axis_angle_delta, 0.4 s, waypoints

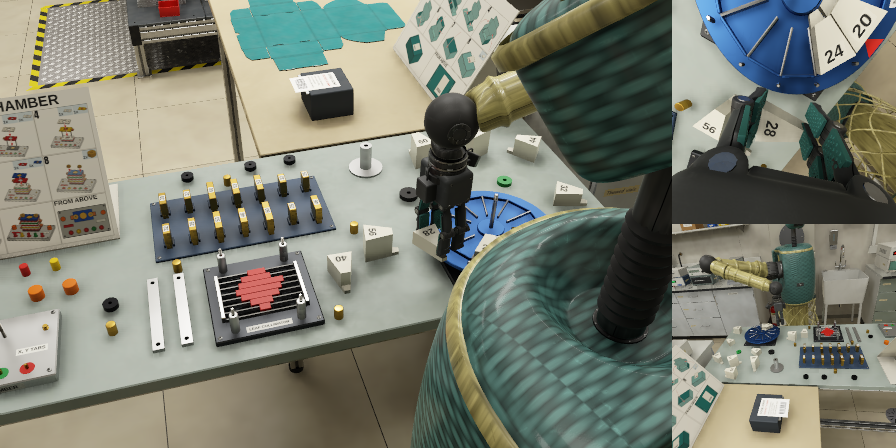R 544 -232 103, -1 0 -100, -100 5 1, 52. Base. Camera -159 391 899, 66 -39 -64, -51 -86 -1

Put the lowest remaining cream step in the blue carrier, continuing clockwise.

position: 0.3 -2.5 0.0; rotation: 0.00 0.00 1.00 39.6; gripper: 4.2
base: 0.0 0.0 0.0
